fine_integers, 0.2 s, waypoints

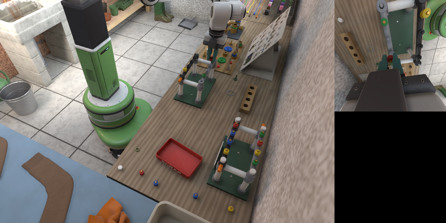R 693 -29 211, 0 0 -100, -100 0 0, 17. Base. Camera 895 -963 837, -29 61 -74, 90 43 1
69263,-2928,21051,22151,-22203,-4,1664,0,0,0

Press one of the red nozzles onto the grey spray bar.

69263,-2928,19051,22354,-22053,30,0,3,-39,0
